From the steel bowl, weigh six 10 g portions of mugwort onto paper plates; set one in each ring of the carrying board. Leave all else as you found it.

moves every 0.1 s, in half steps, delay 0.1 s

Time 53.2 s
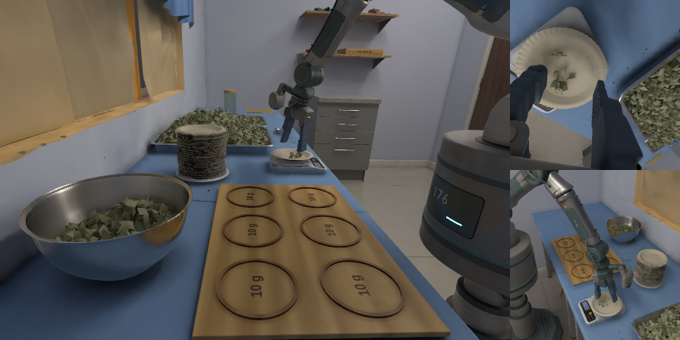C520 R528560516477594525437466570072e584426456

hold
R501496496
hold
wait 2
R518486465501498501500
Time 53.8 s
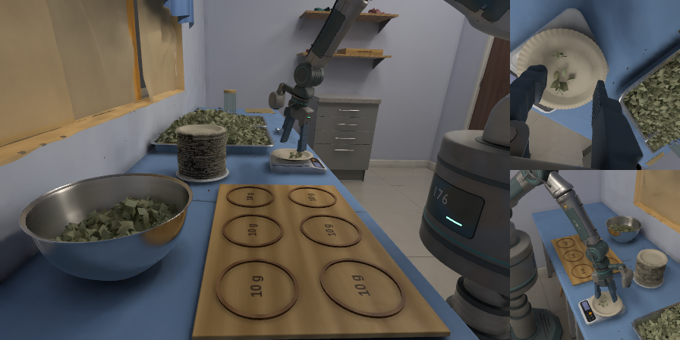C520 R528560516477594525437466570072e584426455

R536476433501496501500
R549474407500494500500
R548484411499494499500
R533494441499496499500
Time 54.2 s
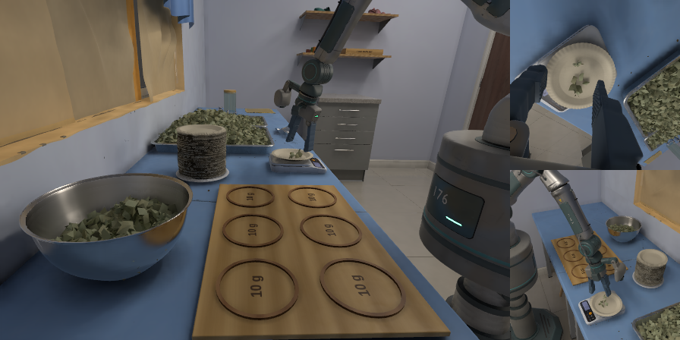C520 R534557505476594525436465568072e587418450

R515498476
hold
hold
hold
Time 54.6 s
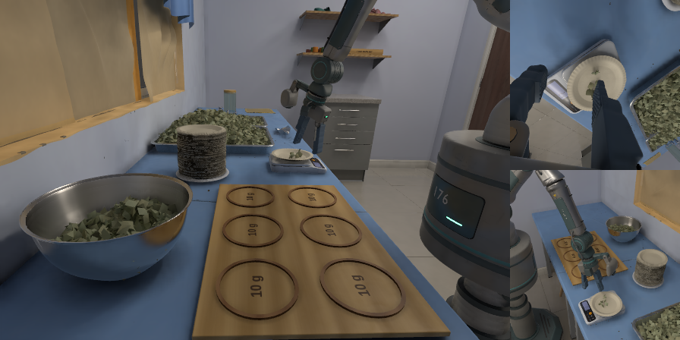C520 R538557498476594524434466567072e588415447

R459490477500492500500
R417486456500482500500
R391484440500478500500
R395484437500478500500
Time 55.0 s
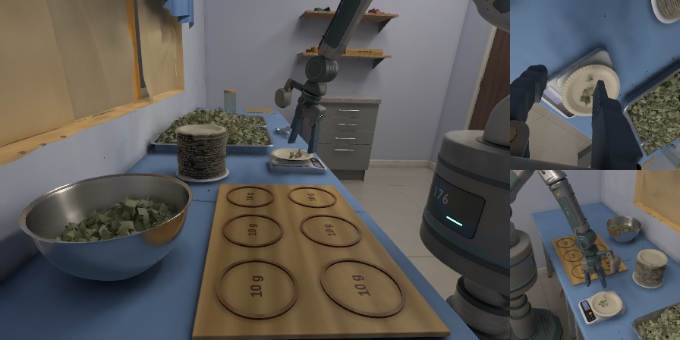C520 R530556494475594523431466564072e585415444

R397482433501478502500
R401482428501478502500
R404484424500478503500
R407484421498478501500
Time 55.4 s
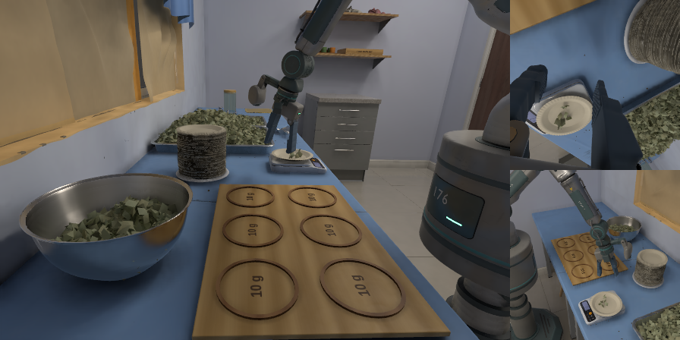C520 R509553481472594520422466552072e576417436

R410484417498480501500
R413484414498480501500
R418484410499480503500
R421484407501480502500
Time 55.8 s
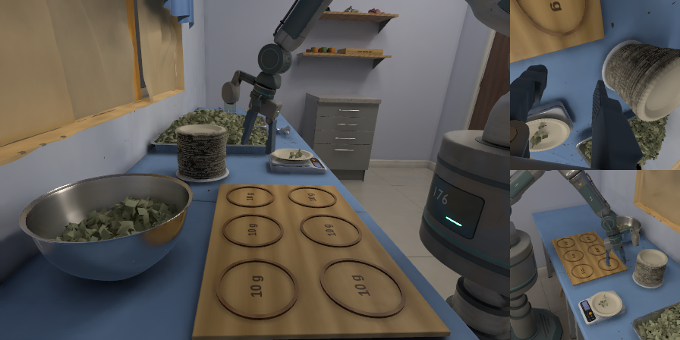C520 R491550465470594515415467541072e569420428

R426484404501480502500
R428484402499480503500
R431486400498480501500
R434484397498480501500
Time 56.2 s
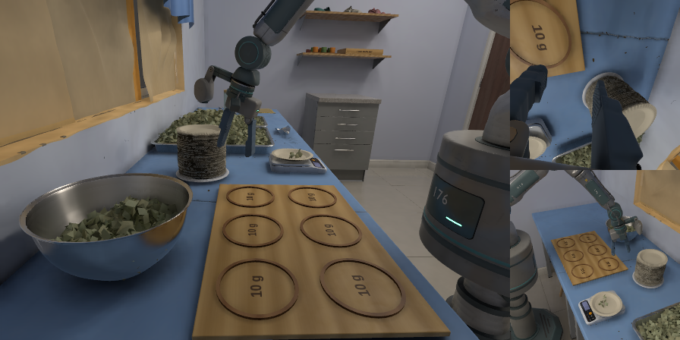C520 R475548446468594511411466529072e563422418

R439484393501480502500
R443484391500480502503
R447486389498480500500
R449486389498482500500
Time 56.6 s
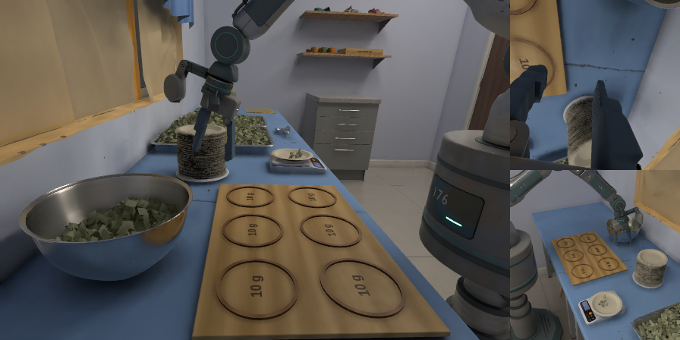C520 R463545425467594507407466516072e558425408

R455486387498482502500
R460486384500482502500
R463484383500482502500
R467486384500482500500
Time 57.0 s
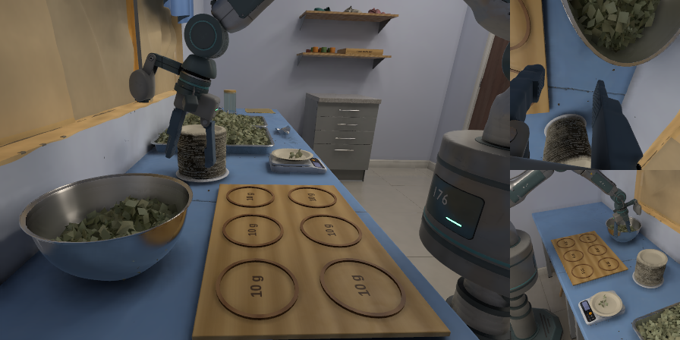C520 R453543403466594502406466505075e554429398

R469488383498482500500
R473486382498482502500
R478488381498482502500
R483490387500484502500
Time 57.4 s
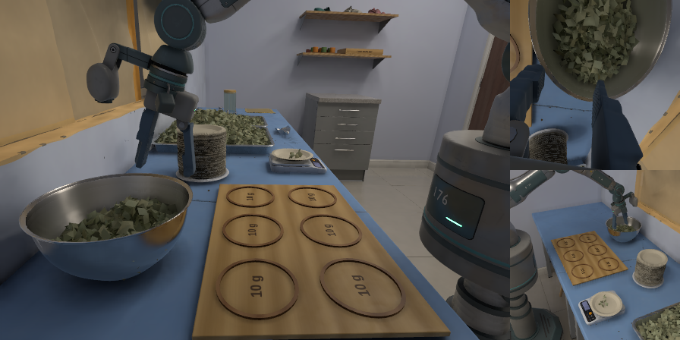C520 R446541379466594498406466493075e551434387

R491494427500490500500
R498496469
hold
hold
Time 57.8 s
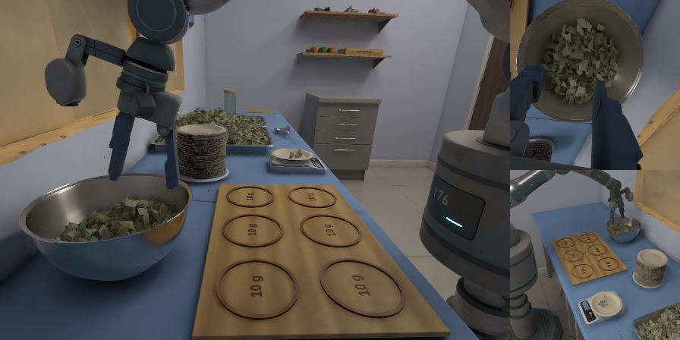C520 R444540363467594496407466486075e550437380

hold
hold
R502498502
R501498504
hold
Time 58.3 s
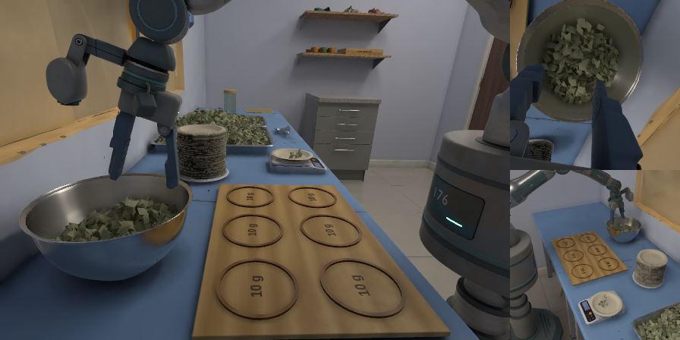C520 R444540363466594495407466486075e550437380

hold
hold
R496508514503512505500
R490518525509524509500
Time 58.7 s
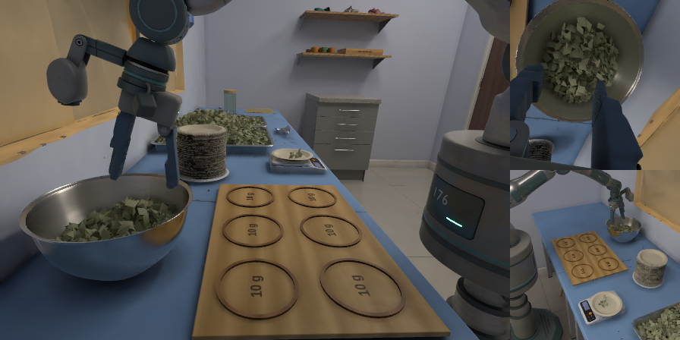C520 R444540364466594495407466486075e550437380

R487528529513532512500
R486526527515534511500
R488526528518534508500
R487522529518532507500
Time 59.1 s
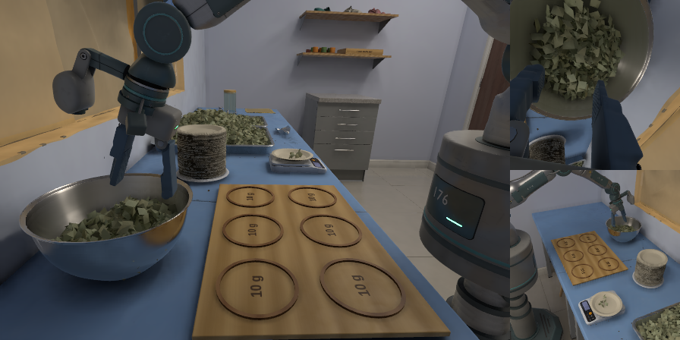C520 R441545369461592509408461501075e549440378

R489522529519532506500
R491522530519532503500
R492526528520532499500
R492530529520532498500
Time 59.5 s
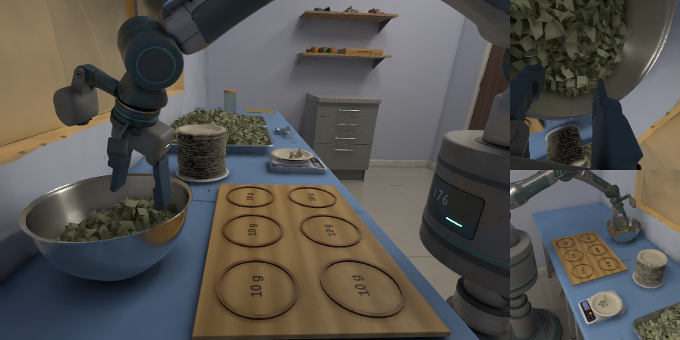C520 R438550374462588528411457516075e546449374

R493540528520532497500
R496550526517530495500
R500562518513520496500
R503566510508510498479
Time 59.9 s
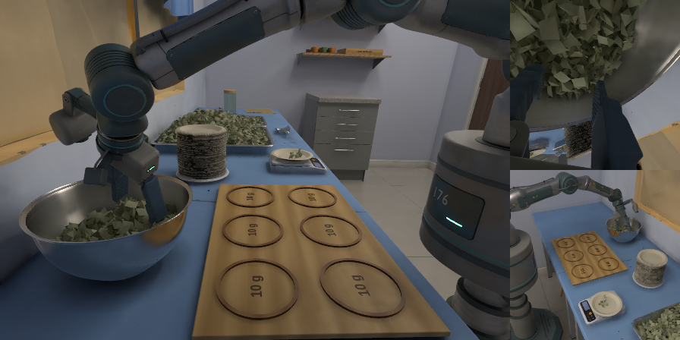C520 R436558379473584546415456530075e541470371

R510550501
R516532495501500502460
R517522494501500502460
R519526493500500500460
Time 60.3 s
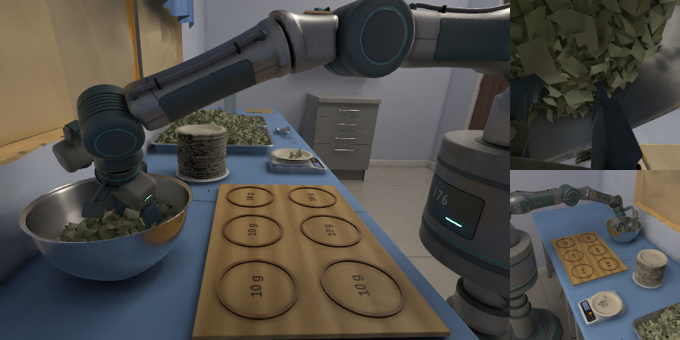C520 R437569380476583550416456532075e540483370

R517534494500500500460
R516530495500500500461
R511516498
hold
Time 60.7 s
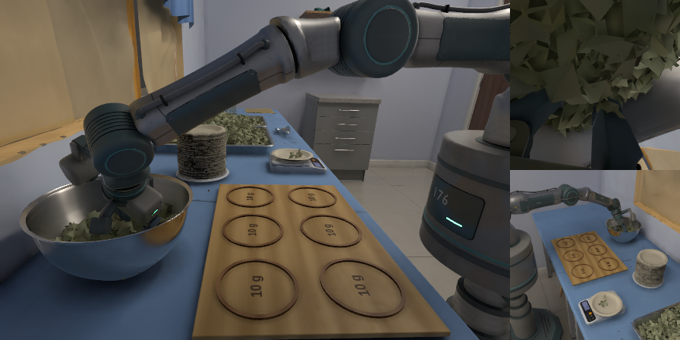C520 R440574378476583551416456533018e540484368

R504498502
R504492502
R504466502
R504434502498500501500
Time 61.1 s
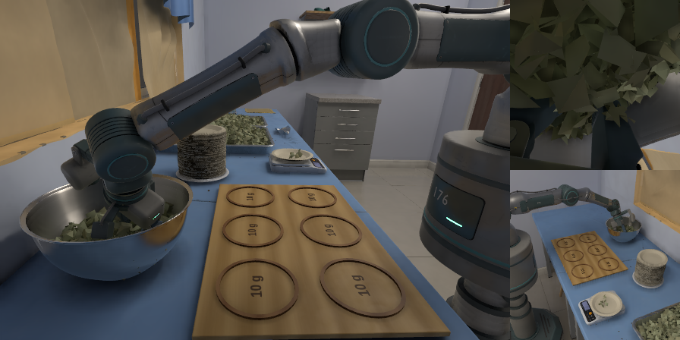C520 R440575378476583550416456533012e540484368

R502414499495498503500
R501412494492496505500
R501422486482494509500
R500432477473492509500
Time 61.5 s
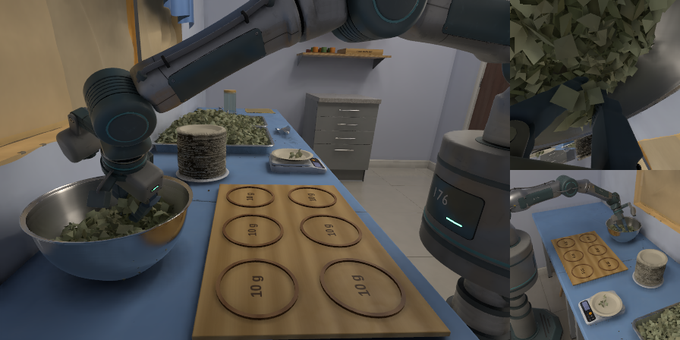C520 R440561377474584548417455532012e542469369

R500436472467492508500
R499438470467492503500
R499436469468492499500
R500438470469492496500
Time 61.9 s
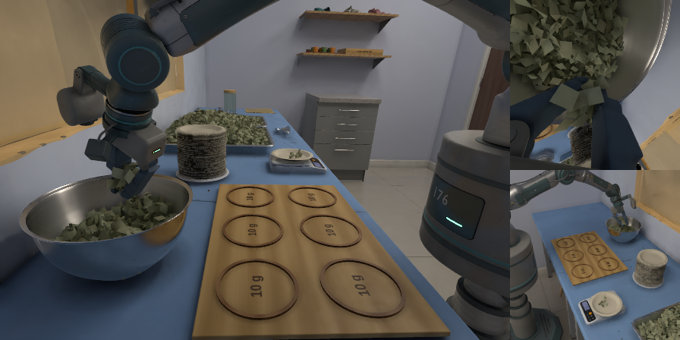C520 R440549372467590529417458537012e545451373

R503456479478494495500
hold
hold
R501498502
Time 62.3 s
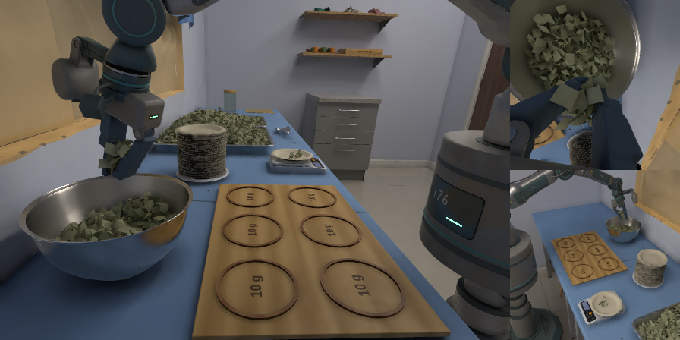C520 R440540368469594514414466539012e547445376

hold
hold
hold
hold
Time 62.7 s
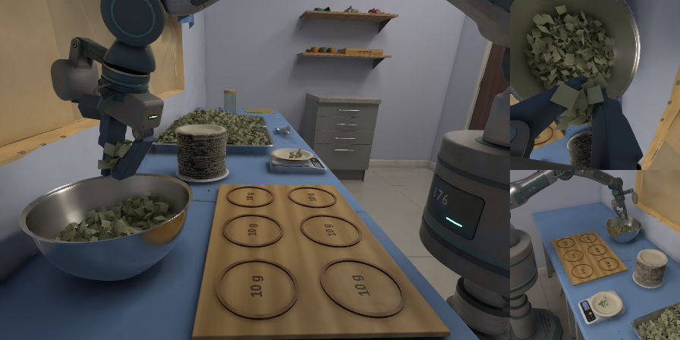C520 R439540368469594514414466539012e547445376

hold
hold
hold
hold
hold
